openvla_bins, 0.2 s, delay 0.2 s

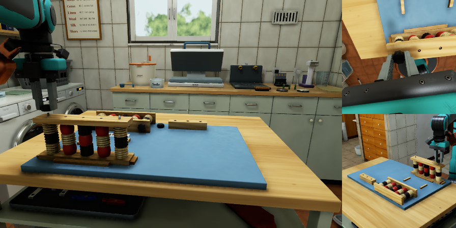R -332 -24 576, -1 96 26, 100 1 -2, 26. Camera 1180, 0 -96 -26

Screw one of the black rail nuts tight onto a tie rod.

128 131 129 128 128 128 0
